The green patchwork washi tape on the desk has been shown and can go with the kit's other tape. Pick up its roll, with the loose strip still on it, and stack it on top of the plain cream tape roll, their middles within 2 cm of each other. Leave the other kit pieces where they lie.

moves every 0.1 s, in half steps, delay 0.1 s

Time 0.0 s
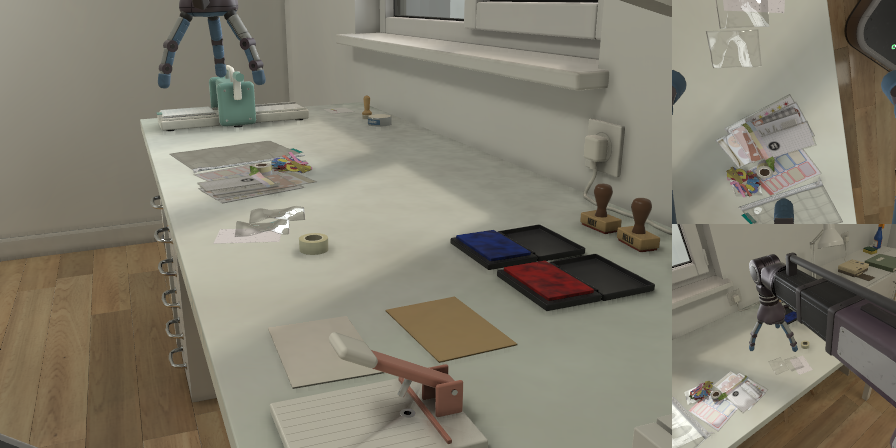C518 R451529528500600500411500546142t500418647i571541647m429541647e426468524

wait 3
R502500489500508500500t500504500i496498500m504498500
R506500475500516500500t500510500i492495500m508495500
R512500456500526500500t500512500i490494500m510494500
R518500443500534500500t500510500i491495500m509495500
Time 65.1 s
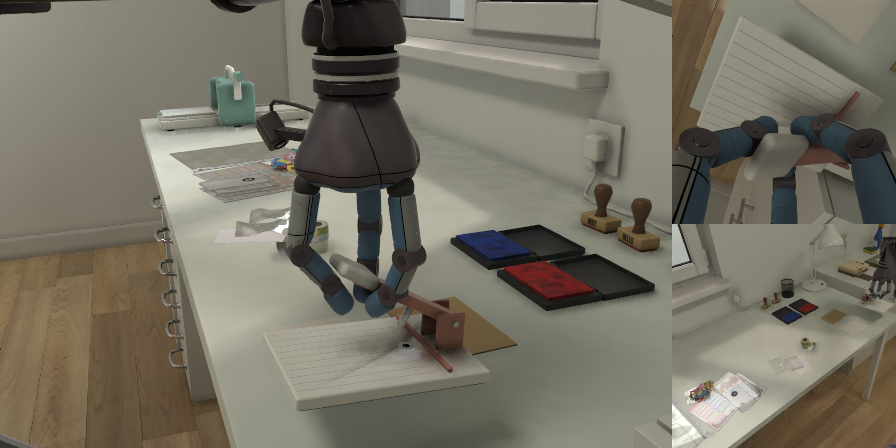C518 R503554371500600500595500530012t500486647i512507647m488507647e481492385

R500500500
R500512500e503514501
R500530500e503530501
R499550503e501546502
R499562503e501554502
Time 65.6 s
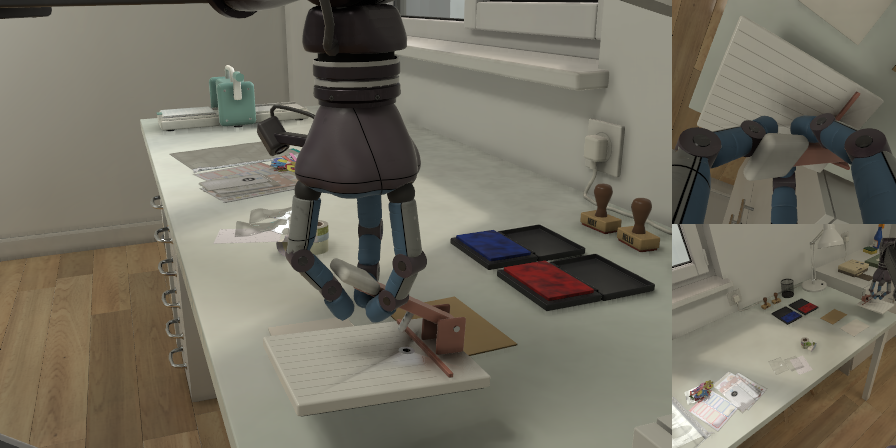C518 R503556371500600500595500530012t500486647i512507647m488507647e482494385

R498568501500502500500m510497496e500556500
R500566500i491498496e502554499
R500558500e502554499
R500542500e500544500
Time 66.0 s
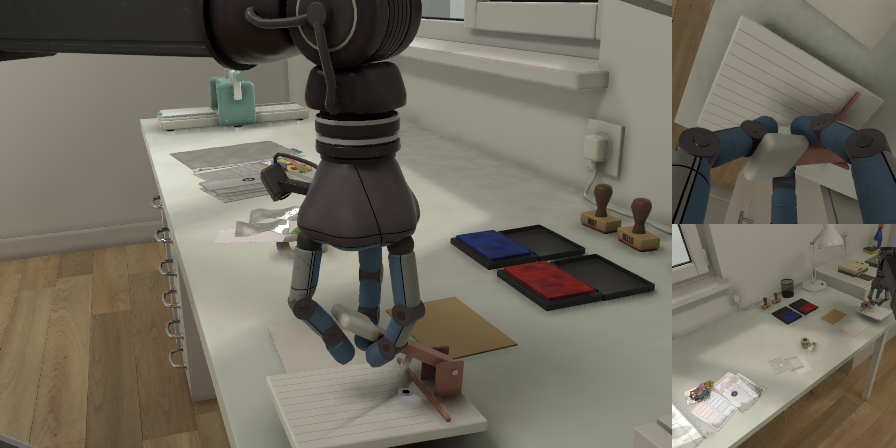C518 R503566372500600500595500530012t500486647i512507647m488507647e482504385

Rm510498496
hold
Rm506500497
Ri494500498
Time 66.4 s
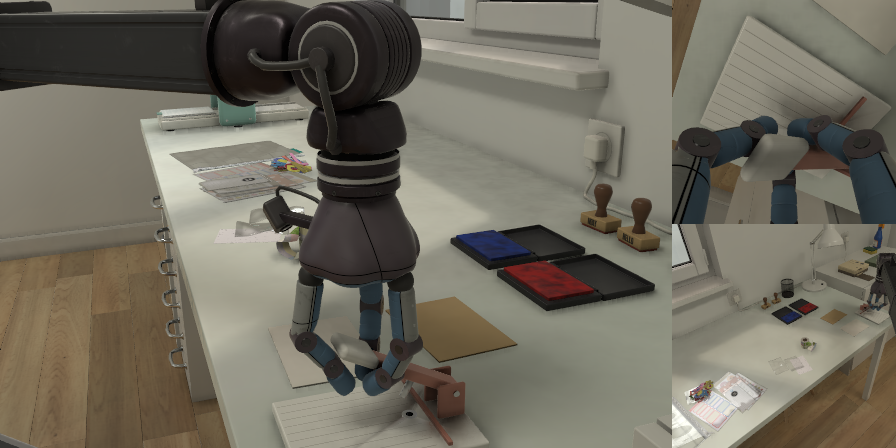C518 R503571371500600500596500530008t500486647i510506645m491505646e482510385

Ri495500498m505500498
Rm504500498
Ri496500498m504500498
Ri496500499
Ri497500499m503501499
hold
Rt500496500i501502499m499503499
Rt500490500i507506499m492506499
Rt500485500i515509499m486510499
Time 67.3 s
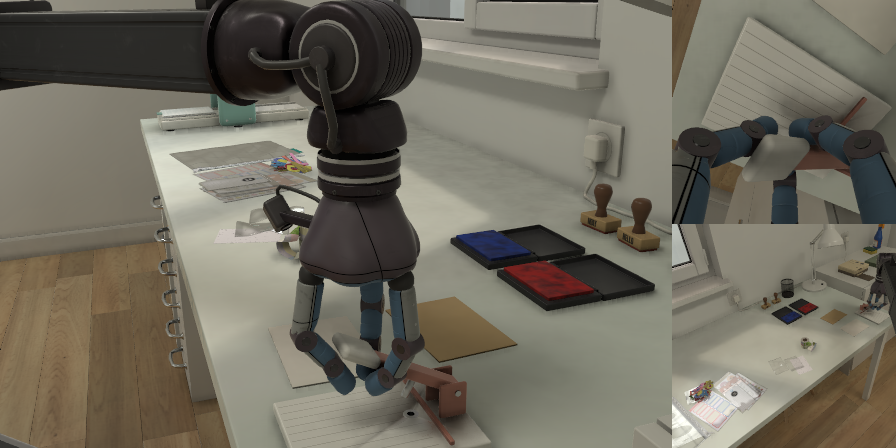C518 R503571371500600500596500530011t500485647i510507646m489507646e482509385

Rt500483500i521512499m479513499
Rt500483500i520510501m480510501
Ri513505502m487505502
Ri506502502
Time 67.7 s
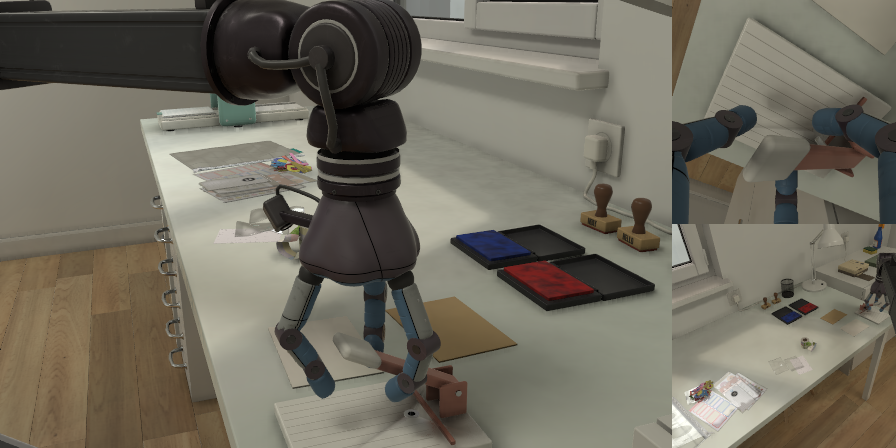C518 R503571371500600500596500530053t500466647i529518645m471519645e482509385

Rm499500501
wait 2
R500496500
R500486500e500486500
R500470500e500470500
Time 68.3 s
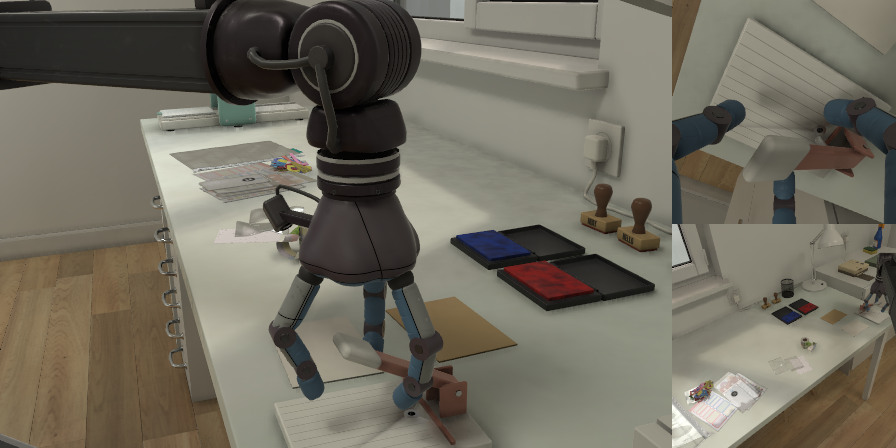C518 R503571371500600500596500530064t500460647i535520647m465520647e482509385

R500450500e500456500
R500436500e500448500
R500430500e500444500
R500432500e500446500
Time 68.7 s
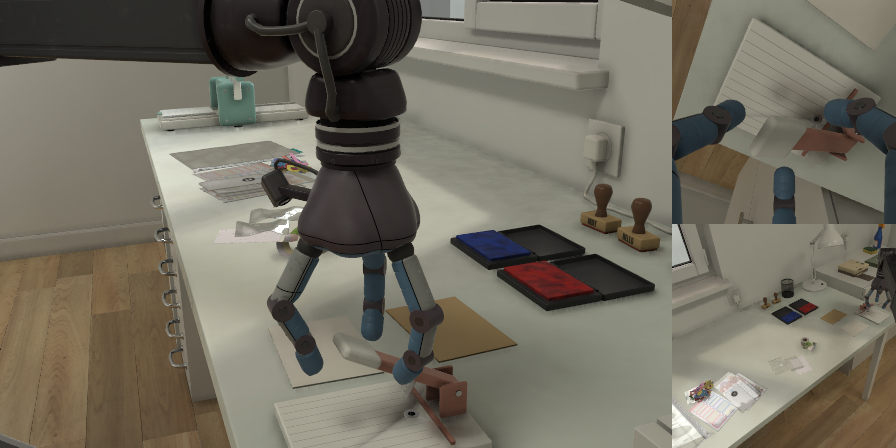C518 R503564371500600500596500530064t500460647i535520647m465520647e482503385

R500432500e500446500
R500440500e500446500
R500454500e500454500
hold
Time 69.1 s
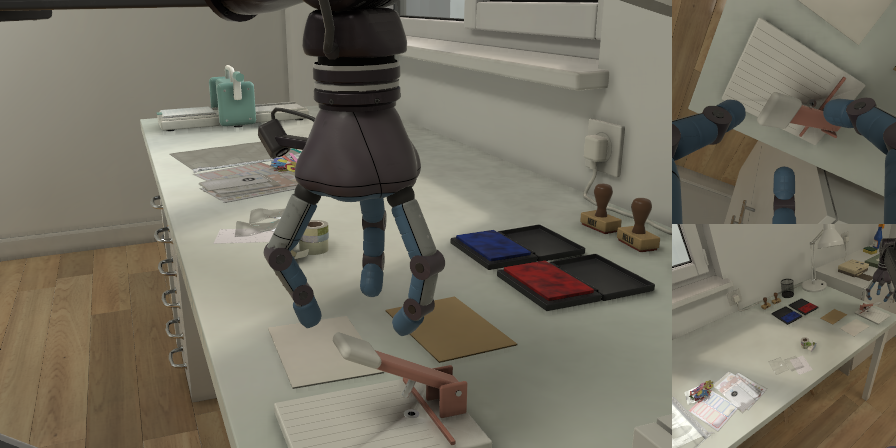C518 R503554371500600500596500530064t500460647i535520647m465520647e482493385

hold
hold
hold
hold
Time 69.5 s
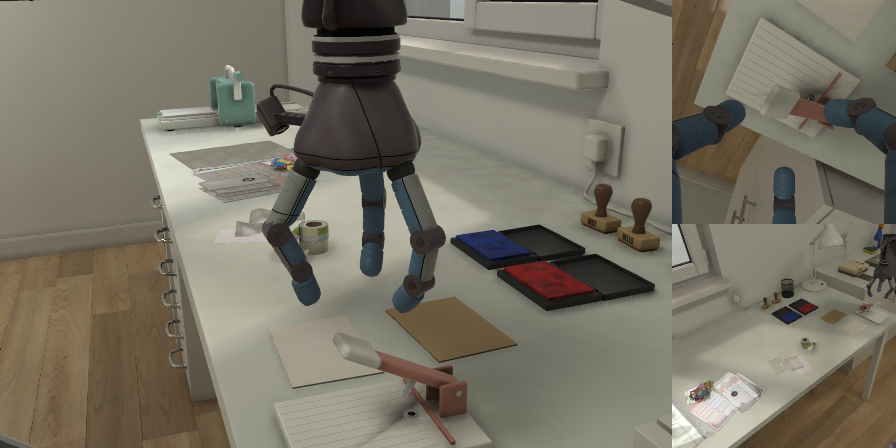C518 R503551371500600500596500530064t500460647i535520647m465520647e482489385

hold
hold
hold
hold
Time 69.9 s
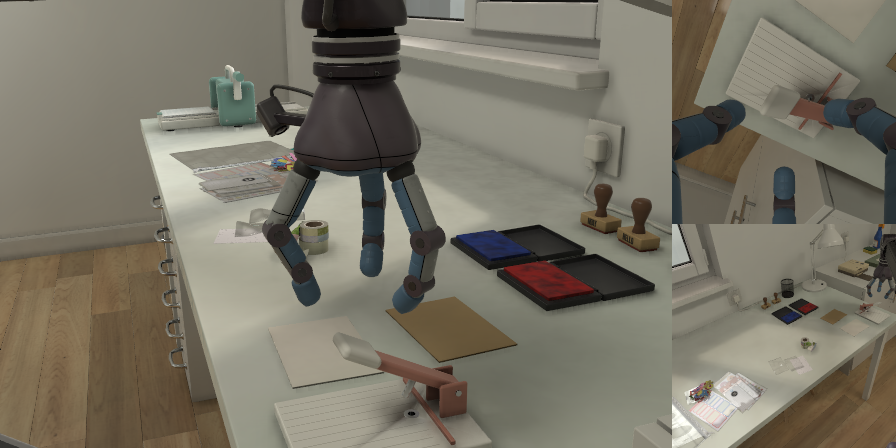C518 R503551371500600500596500530064t500460647i535520647m465520647e482490385

hold
hold
hold
hold
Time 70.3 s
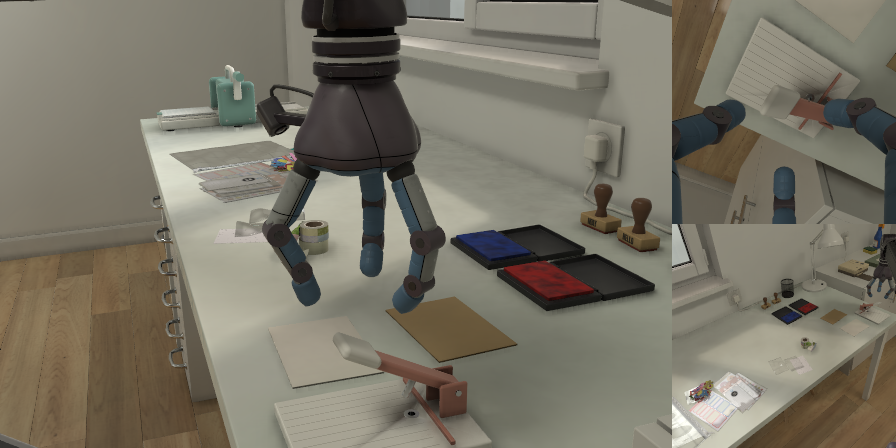C518 R503551371500600500596500530064t500460647i535520647m465520647e482490385

done
